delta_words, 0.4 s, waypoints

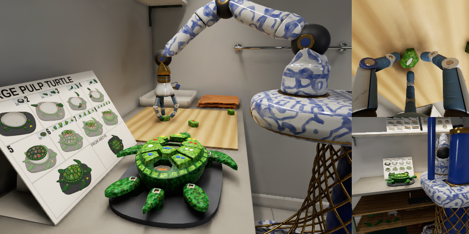R -53 309 1052, 1 100 0, 31 -1 -95, 47, tips 0 -32 147, 28 16 147, -27 16 147. Base. Camera 1149, 0 29 96, 100 1 0

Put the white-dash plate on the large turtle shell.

R down 11 tipaway 0 open 1t500500500i500500500m500500500
